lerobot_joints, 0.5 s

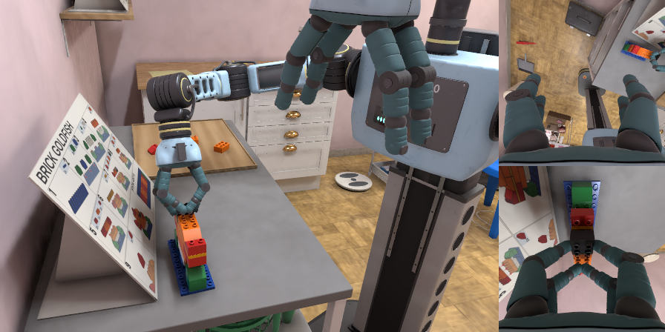R joints 73 45 -66 86 -88 79 55, 561 -162 122, 13 41 -90, -95 30 1, 25, tips 18 -20 131, 19 21 131, -19 5 126, -19 -6 126. L joints 127 6 -113 27 -57 115 -69, 558 164 406, 0 0 -100, 0 -100 0, 112, tips 19 66 131, 19 -66 131, -19 -66 131, -19 66 131. Torso joints 680. Base. Camera 836 367 511, -56 -69 -45, -79 61 4
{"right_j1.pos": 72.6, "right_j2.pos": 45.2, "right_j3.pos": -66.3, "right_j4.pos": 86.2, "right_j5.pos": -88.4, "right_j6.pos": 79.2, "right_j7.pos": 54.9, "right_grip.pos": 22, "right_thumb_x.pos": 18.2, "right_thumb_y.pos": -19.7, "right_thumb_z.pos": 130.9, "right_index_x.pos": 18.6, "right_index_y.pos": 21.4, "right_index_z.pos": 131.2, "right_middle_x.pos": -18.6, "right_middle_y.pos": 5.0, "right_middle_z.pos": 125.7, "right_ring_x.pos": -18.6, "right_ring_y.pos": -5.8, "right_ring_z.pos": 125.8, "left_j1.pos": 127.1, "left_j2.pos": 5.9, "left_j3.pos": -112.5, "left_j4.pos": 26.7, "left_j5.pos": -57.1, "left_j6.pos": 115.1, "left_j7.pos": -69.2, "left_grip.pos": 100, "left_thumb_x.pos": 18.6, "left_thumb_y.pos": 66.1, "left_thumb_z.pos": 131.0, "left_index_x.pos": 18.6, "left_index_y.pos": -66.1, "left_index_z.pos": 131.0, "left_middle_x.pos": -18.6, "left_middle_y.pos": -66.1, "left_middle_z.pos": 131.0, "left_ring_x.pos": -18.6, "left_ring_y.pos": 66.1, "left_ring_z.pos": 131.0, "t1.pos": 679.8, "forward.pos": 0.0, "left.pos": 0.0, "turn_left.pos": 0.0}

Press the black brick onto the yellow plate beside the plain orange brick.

{"right_j1.pos": 71.5, "right_j2.pos": 43.4, "right_j3.pos": -67.1, "right_j4.pos": 84.0, "right_j5.pos": -89.3, "right_j6.pos": 77.7, "right_j7.pos": 54.1, "right_grip.pos": 9, "right_thumb_x.pos": 18.2, "right_thumb_y.pos": 2.2, "right_thumb_z.pos": 120.9, "right_index_x.pos": 18.6, "right_index_y.pos": -12.4, "right_index_z.pos": 114.2, "right_middle_x.pos": -18.6, "right_middle_y.pos": -9.3, "right_middle_z.pos": 117.5, "right_ring_x.pos": -18.6, "right_ring_y.pos": 7.7, "right_ring_z.pos": 117.4, "left_j1.pos": 125.9, "left_j2.pos": 3.8, "left_j3.pos": -112.9, "left_j4.pos": 22.4, "left_j5.pos": -57.6, "left_j6.pos": 115.9, "left_j7.pos": -71.3, "left_grip.pos": 100, "left_thumb_x.pos": 18.6, "left_thumb_y.pos": 66.1, "left_thumb_z.pos": 131.0, "left_index_x.pos": 18.6, "left_index_y.pos": -66.1, "left_index_z.pos": 131.0, "left_middle_x.pos": -18.6, "left_middle_y.pos": -66.1, "left_middle_z.pos": 131.0, "left_ring_x.pos": -18.6, "left_ring_y.pos": 66.1, "left_ring_z.pos": 131.0, "t1.pos": 679.1, "forward.pos": -0.1, "left.pos": 0.1, "turn_left.pos": 0.0}
